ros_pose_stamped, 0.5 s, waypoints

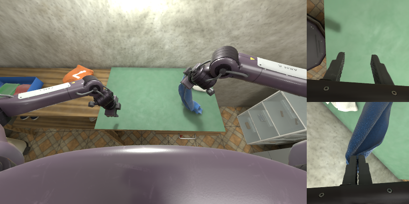R 538 -179 325, 69 -1 -72, -55 64 -54, 2. L 425 225 132, 14 0 -99, 99 -1 14, 46. Base. Head 0 60. Camera 122 0 778, 50 0 -87, 0 -100 0
right_pose: {position: {x: 0.5377, y: -0.1786, z: 0.3254}, orientation: {x: -0.390, y: 0.841, z: -0.162, w: 0.337}}
right_gripper: {position: 0.0024}
left_pose: {position: {x: 0.4245, y: 0.2254, z: 0.1319}, orientation: {x: 0.709, y: 0.702, z: 0.050, w: 0.048}}
left_gripper: {position: 0.0457}
base: {forward: 0.0000, left: 0.0000, turn_left: 0.000}
head: {pan: -0.001, tilt: 1.048}

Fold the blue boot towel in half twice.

right_pose: {position: {x: 0.5479, y: -0.1578, z: 0.3827}, orientation: {x: -0.480, y: 0.770, z: -0.229, w: 0.352}}
right_gripper: {position: 0.0000}
left_pose: {position: {x: 0.4246, y: 0.2258, z: 0.1319}, orientation: {x: 0.708, y: 0.702, z: 0.050, w: 0.048}}
head: {pan: 0.015, tilt: 1.042}
